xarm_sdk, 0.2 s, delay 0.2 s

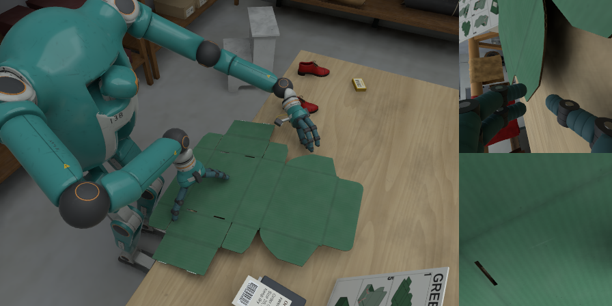R 432 -106 798, 27 -5 -96, 42 90 7, 126, tips 0 -103 125, 12 103 128, -12 102 129. L 712 171 854, 63 -70 -34, -14 32 -94, 20, tips 0 20 143, 12 -17 145, -12 -17 145. Base. Camera 721 -621 1674, -23 62 -75, 94 34 -1
right.set_servo_cartesian([431.8, -106.4, 798.3, 175.6, 15.3, 154.0])
right.set_gripper_position(850)
right.move_thumb(0.0, -102.9, 124.8)
right.move_index(11.5, 102.7, 128.2)
right.move_middle(-11.5, 102.1, 128.7)
left.set_servo_cartesian([712.1, 171.4, 853.9, -109.7, 5.8, -140.1])
left.set_gripper_position(135)
left.move_thumb(0.0, 19.7, 143.2)
left.move_index(11.5, -17.5, 144.8)
left.move_middle(-11.5, -17.5, 144.8)
base.move(0.0, 0.0, 0.0)

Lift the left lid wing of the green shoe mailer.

right.set_servo_cartesian([437.5, -106.0, 788.3, 174.2, 15.4, 155.1])
right.move_thumb(0.0, -95.9, 128.8)
right.move_index(11.5, 98.7, 131.2)
right.move_middle(-11.5, 103.1, 127.7)
left.set_servo_cartesian([711.8, 138.8, 841.5, -111.5, 4.5, -140.3])
left.set_gripper_position(200)
left.move_thumb(0.0, 23.4, 144.7)
left.move_index(11.5, -23.5, 146.8)
left.move_middle(-11.5, -23.5, 146.8)
base.move(-0.1, 0.0, 0.0)
